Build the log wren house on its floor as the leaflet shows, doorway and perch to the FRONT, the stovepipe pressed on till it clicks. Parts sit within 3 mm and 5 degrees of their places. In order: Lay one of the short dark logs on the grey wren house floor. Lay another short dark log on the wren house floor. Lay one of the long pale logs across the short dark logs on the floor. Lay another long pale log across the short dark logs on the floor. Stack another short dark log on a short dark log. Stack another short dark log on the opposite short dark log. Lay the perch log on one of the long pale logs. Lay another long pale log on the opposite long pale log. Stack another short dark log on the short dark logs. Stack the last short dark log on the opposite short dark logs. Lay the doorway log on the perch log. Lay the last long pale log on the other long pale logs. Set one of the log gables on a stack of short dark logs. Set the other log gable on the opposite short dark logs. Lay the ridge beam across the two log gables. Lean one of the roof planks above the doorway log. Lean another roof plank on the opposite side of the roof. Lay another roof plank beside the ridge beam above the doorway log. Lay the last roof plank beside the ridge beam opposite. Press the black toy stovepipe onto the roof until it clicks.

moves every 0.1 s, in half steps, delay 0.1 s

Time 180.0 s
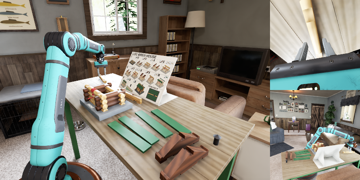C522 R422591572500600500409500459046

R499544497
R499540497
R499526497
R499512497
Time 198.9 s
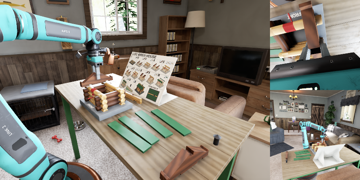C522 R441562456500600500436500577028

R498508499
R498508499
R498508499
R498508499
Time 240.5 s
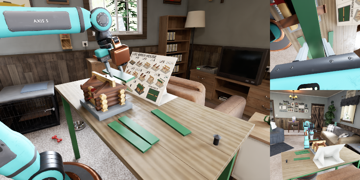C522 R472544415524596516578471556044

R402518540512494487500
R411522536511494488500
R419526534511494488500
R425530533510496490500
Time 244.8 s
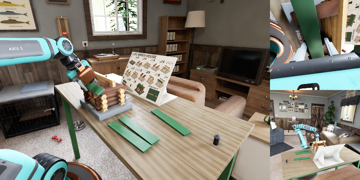C522 R440565431539587531567450555053

hold
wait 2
R492484494
R488466490
R499438486
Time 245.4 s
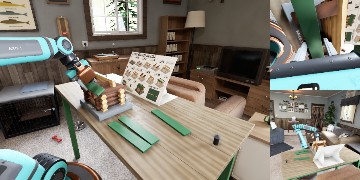C522 R439562430539587531567450555053

R519424487497502503500
R543428486495502506500
R559444484494502508500
R570458479494504508510
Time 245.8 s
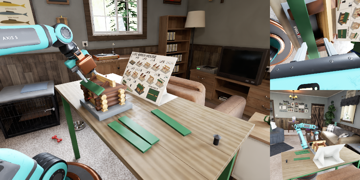C522 R445550427536589529569454555053

R577470477494504508500
R584480474491506508500
R592490473491506508500
R602496470490506510500
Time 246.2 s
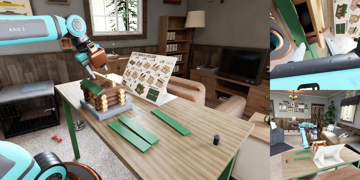C522 R460546423532592524573460555063

R608504466490506513500
R615512466488506513500
R618520464488506513500
R617524463488506513500
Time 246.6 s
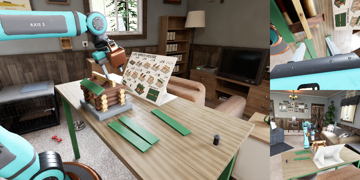C522 R480547417524595518578470555063

R617530463489506512500
R614536462489506512500
R612542463489506512500
R608546464489506512500
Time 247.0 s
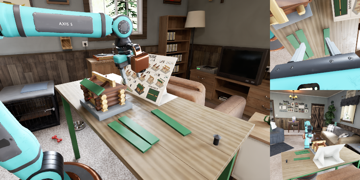C522 R500553410516598511582480554063

R606552467490506512500
R603560466490506512500
R600568469491506514500
R593574471493504512500
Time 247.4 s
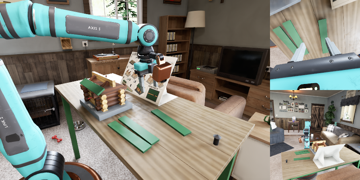C522 R520564404508600505585490552063

R585580472494504510500
R575590475493504508500
R563594480494504506500
R546594485495502504500
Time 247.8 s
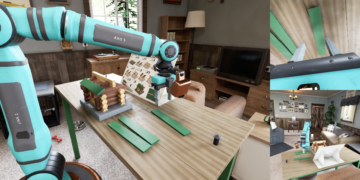C522 R534580400502600502587498550063

R527584490496502502500
R512566495
R504546498
R500524500500500500500
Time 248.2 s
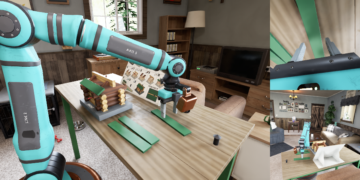C522 R538593399500600500587500549063

R497512501
hold
hold
hold
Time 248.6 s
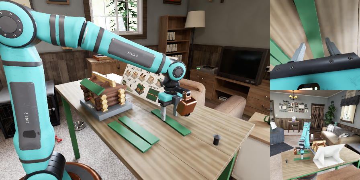C522 R538595398500600500587500549063

hold
hold
R498496499
hold
R496496500
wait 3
R500508500
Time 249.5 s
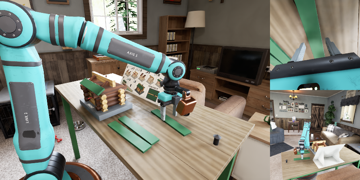C522 R538595399500600500587500549063

R500518500
R500526500
R497524501
R497516501
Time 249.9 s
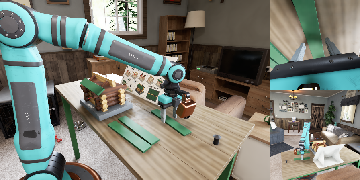C522 R538599399500600500587500549063

hold
hold
hold
R498498499500500500477
hold
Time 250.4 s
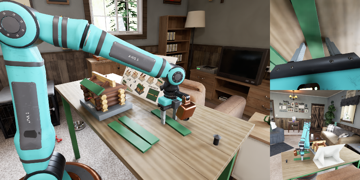C522 R538600399500600500587500549063

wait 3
R497496501500500500495
hold
hold
R497480501
R496458502
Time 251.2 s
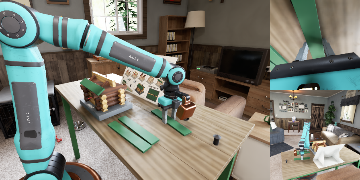C522 R538600399500600500587500549044

R489428507500498500500
R478408515498498503500
R461396528496496507500
R446396542494496510500
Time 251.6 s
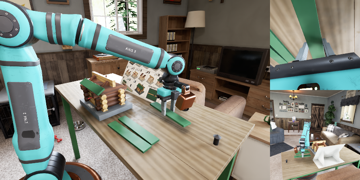C522 R535585401498600499586502550044

R429404554493496512500
R421416563492496514500
R412428569490494517500
R407438572489494519500
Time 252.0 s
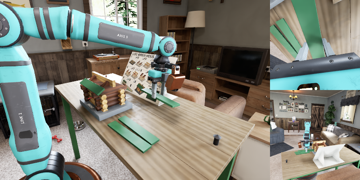C522 R522569412491599493585511552044

R403446577490494520500
R401450577490494520500
R400458578490492520500
R398466579490492519500
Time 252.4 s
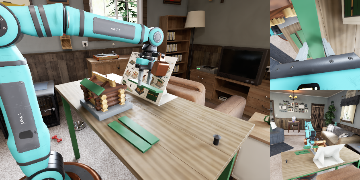C522 R505560425480597486580524554044

R396472582489494519500
R397478581488494521500
R396484581486494520500
R397492581488494521500
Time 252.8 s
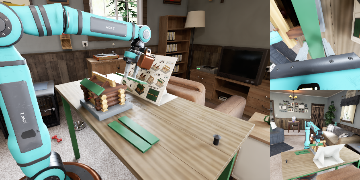C522 R486556440470593477574537555044

R405500574488494519500
R418508566491494516500
R438516548493496512500
R457522532495498509500
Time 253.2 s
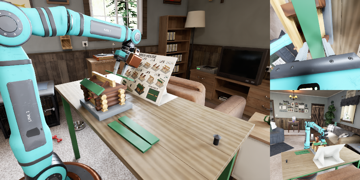C522 R471557452463588470568548555044

R476522514
R487520503
hold
hold
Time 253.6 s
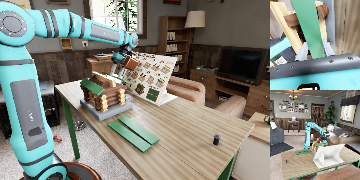C522 R468561454461587469567550555044

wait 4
R500500497
hold
hold
hold
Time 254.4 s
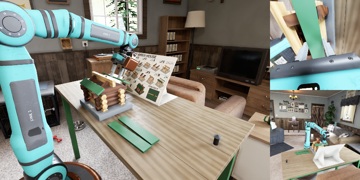C522 R468561454461587469567550555044

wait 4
R498500496
R497504495
R495506493
R494508495
R495506496
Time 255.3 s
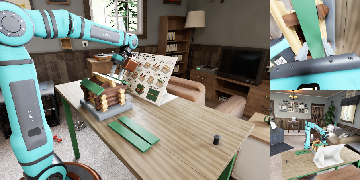C522 R468562453461587469567550555044

R495506496
R495506496
R494506495
R494508495
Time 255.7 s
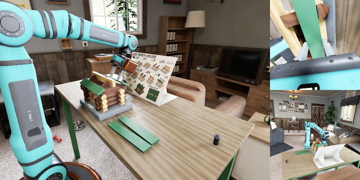C522 R467564453461587469567550555044

hold
hold
R498498499
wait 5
R500498497500500500514
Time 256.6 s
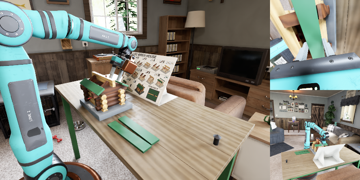C522 R466565453461587469567550555044

R500498497500500500509
hold
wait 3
R503480503
R509460505
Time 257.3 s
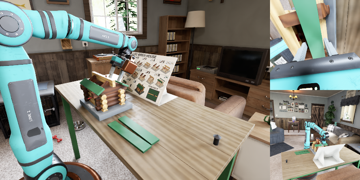C522 R467565452461587469567550555053

R518438491503500497500
R525428469505500494500
R533436431510500488500
R541454402514500483460
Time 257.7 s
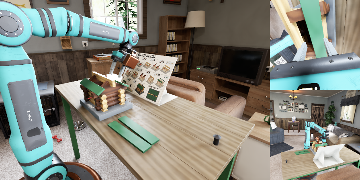C522 R470554450463588470568547556053

R547476383514500480460
R550490378515500479464
R552504380515500479500
R552514380515500479500
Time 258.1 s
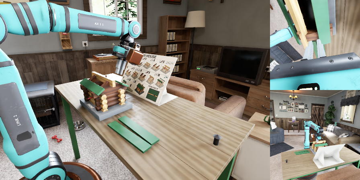C522 R478550433472593478573536559005

R550524381515500479500
R549534383515500479500
R546548386515500479500
R544560392514500480500
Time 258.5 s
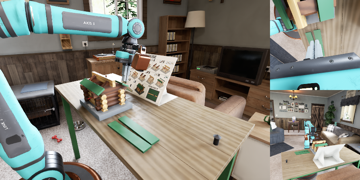C522 R488555409485598489577518562003

R541576402511500480500
R538588412509500482500
R532602425507500485500
R525612440507500488500
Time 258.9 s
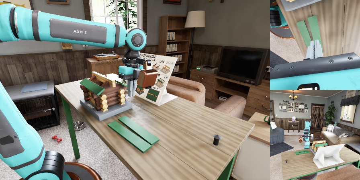C522 R495569392495600497578505563003

R515612458
R508602473502500494500
R503582487
R501560493
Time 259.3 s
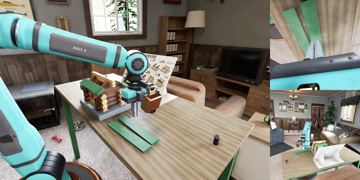C522 R499588384499600500578500563003

R500534497
R498516499
hold
R498502499
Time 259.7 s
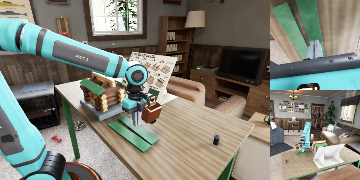C522 R499595384500600500578500563003

hold
hold
hold
R499508502
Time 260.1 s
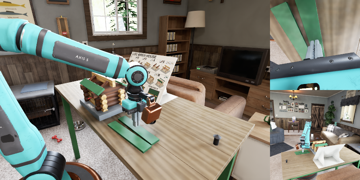C522 R499595384500600500578500563003

R502516501
R502520501
R500514500
R502508504
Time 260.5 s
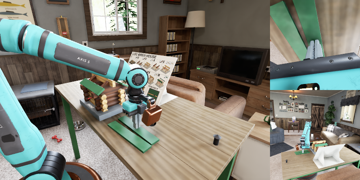C522 R499598384500600500578500563003

R508502506
R511502509
R511500509
R507492508
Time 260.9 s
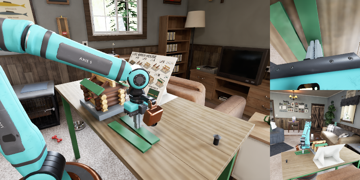C522 R501598386500600500578500562003

R502484504500500500540
R500478500501500498540
R498478499501500498540
R498484499500500500532
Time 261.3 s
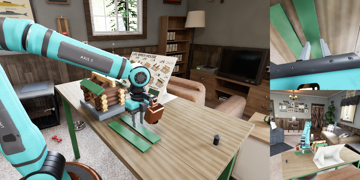C522 R501596386500600500578499562050

hold
hold
hold
R496514499500500500496
R494526498
